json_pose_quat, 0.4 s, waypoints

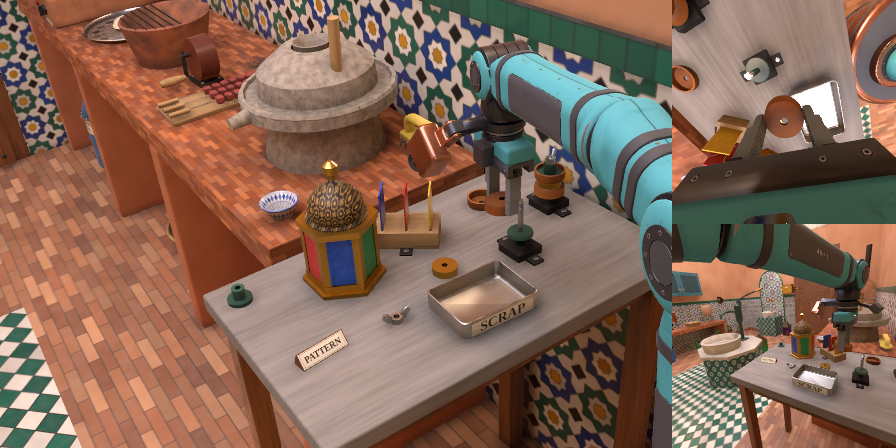R 572 -302 149, 0 1 -100, -93 37 1, 51. Camera -129 570 843, 67 -50 -54, -65 -75 -11
{"arm": {"position": [0.572, -0.302, 0.149], "rotation": [0.002, -0.562, 0.827, 0.004], "gripper": 0.051}}

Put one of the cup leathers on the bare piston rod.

{"arm": {"position": [0.584, -0.369, 0.142], "rotation": [-0.002, -0.628, 0.778, 0.002], "gripper": 0.042}}
